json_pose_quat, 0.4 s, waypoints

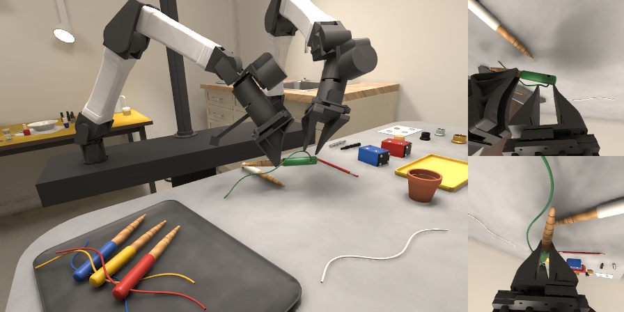R 396 100 74, 40 42 -81, -84 52 -15, 15. L 435 176 102, 24 -48 -85, 52 80 -31, 26. Camera 899 -231 312, -86 38 -34, 43 90 -6
{"right": {"position": [0.396, 0.100, 0.074], "rotation": [0.294, -0.485, 0.820, 0.081], "gripper": 0.015}, "left": {"position": [0.435, 0.176, 0.102], "rotation": [0.180, 0.236, 0.932, -0.210], "gripper": 0.026}}

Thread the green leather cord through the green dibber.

{"right": {"gripper": 0.010}, "left": {"position": [0.420, 0.185, 0.100], "rotation": [0.260, 0.233, 0.902, -0.254]}}
